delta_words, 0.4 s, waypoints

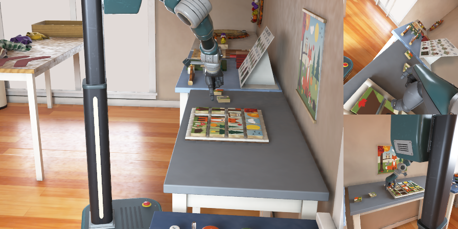R 171 521 1873, 12 99 -1, 7 0 100, 41, tips 14 9 125, 15 85 125, 7 44 74, -10 40 65, -21 39 60. Base. Camera 589, 0 31 95, 100 0 0

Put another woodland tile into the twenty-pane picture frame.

R right 83 down 16 away 143 ccw 6 tipleft 7 open 1t500500500i500500500m500500500r500500500l500500499 B500500500
